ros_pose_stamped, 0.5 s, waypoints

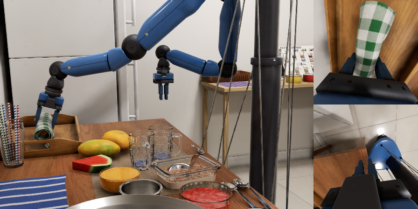R 387 -159 871, 0 1 -100, -83 -56 -1, 16. L 704 376 837, 26 18 -95, -77 -55 -32, 54. Base. Camera -227 1548 1176, 35 -92 -18, -94 -35 -2
right_pose: {position: {x: 0.3872, y: -0.1590, z: 0.8713}, orientation: {x: -0.882, y: 0.471, z: 0.001, w: 0.005}}
right_gripper: {position: 0.0157}
left_pose: {position: {x: 0.7040, y: 0.3762, z: 0.8371}, orientation: {x: -0.877, y: 0.454, z: -0.074, w: 0.142}}
left_gripper: {position: 0.0544}
base: {forward: 0.0000, left: 0.0000, turn_left: 0.000}

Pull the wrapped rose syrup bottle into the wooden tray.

right_pose: {position: {x: 0.3868, y: -0.1593, z: 0.8714}, orientation: {x: -0.882, y: 0.471, z: 0.001, w: 0.005}}
left_pose: {position: {x: 0.6616, y: 0.3455, z: 0.8049}, orientation: {x: -0.882, y: 0.456, z: -0.055, w: 0.109}}
left_gripper: {position: 0.0484}
base: {forward: 0.0001, left: 0.0000, turn_left: 0.000}
